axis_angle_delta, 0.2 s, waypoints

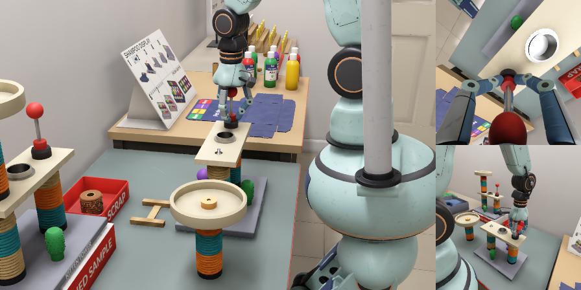R 302 -58 233, 0 0 -100, 92 38 0, 22, tips 0 -18 147, 17 9 146, -17 10 146. Base. Camera -96 1153 706, 31 -86 -40, -94 -34 0

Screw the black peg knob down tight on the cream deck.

position: -0.1 0.1 -0.1; rotation: 0.00 0.00 -1.00 27.5; gripper: 0.8; thumb: 0.0 0.7 -0.3; index: -0.9 -0.4 -0.4; middle: 0.8 -0.5 -0.4
base: 0.0 0.0 0.0
